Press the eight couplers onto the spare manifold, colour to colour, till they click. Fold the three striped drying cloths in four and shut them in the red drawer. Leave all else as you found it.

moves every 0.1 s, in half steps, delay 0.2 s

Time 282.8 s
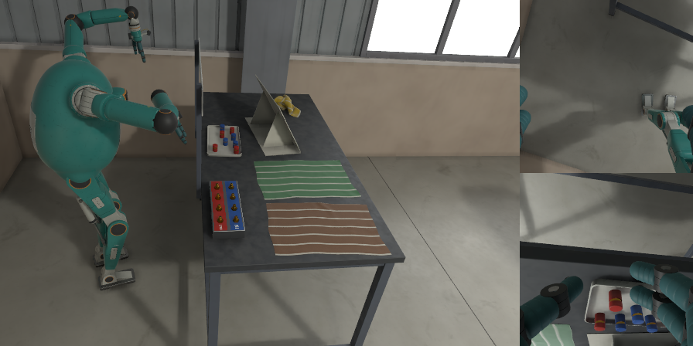C534 R432740665540591513468500595039t500471645i512528646m488528646e428677586 L349697819511599507546501411126t500575645i512426647m488426647e272654795

hold
hold
hold
hold
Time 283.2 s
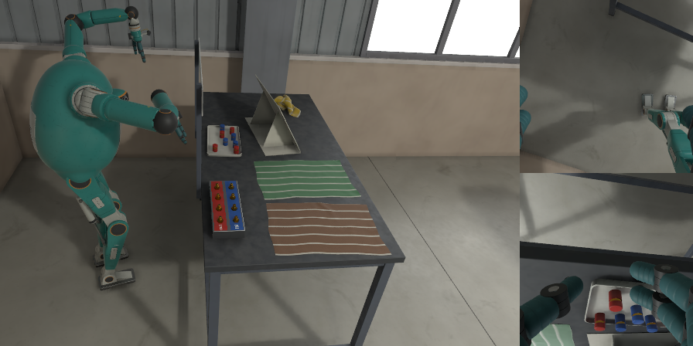C534 R432740665540591513468500595039t500471645i512528646m488528646e428677586 L349697819511599507546501411126t500575645i512426647m488426647e272654795

hold
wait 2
Re500510498
Re499534496
Re497554497 Le500502500
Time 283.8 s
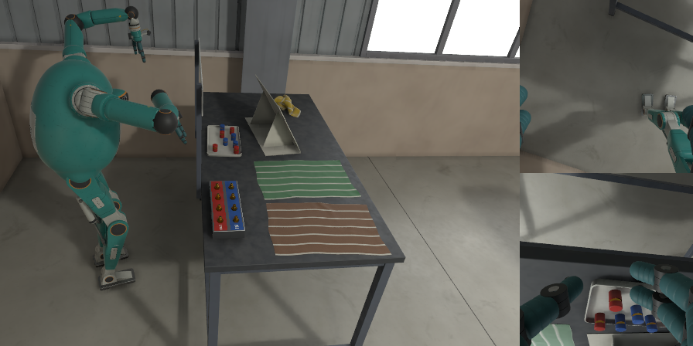C534 R432739665540591513468500595039t500471645i512528646m488528646e428678586 L349697819512599507546501411126t500575645i512426647m488426647e272654795

Re495564497
Re492568500
Re490572502
Re487574507
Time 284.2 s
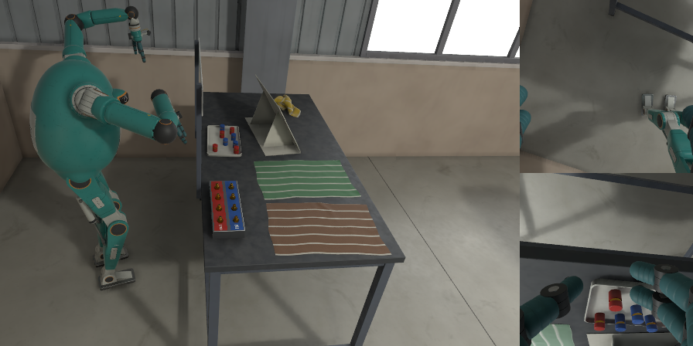C534 R432739665540591514467500595039t500471645i512528646m488528646e427691585 L349697819512599507546501411126t500575645i512426647m488426647e272654795

Re486576511 Le500504502
Re483576514
R500502498e480578519
Re477576524
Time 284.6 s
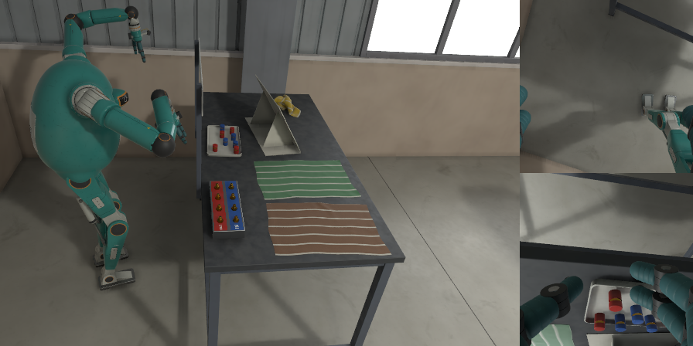C534 R432740665540591514467500594039t500471645i512528646m488528646e424707587 L349697819511599507546501411126t500575645i512426647m488426647e272654795

Re480556521
hold
hold
R500502500
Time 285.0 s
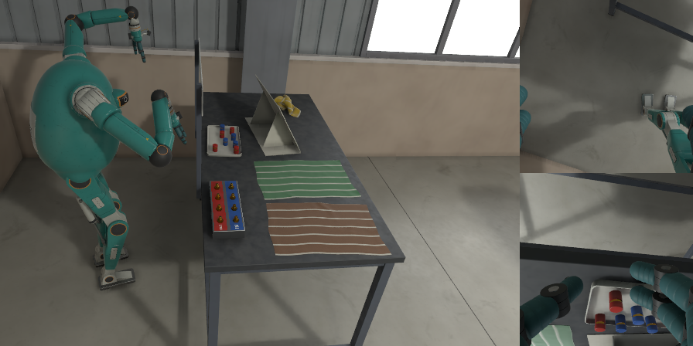C534 R432739665540591514467500595039t500471645i512528646m488528646e420718591 L349697819512599507546501411126t500575645i512426647m488426647e272654795

hold
hold
R511502504e504490499
R525506509500502500500e511476495
R541512517e517460494
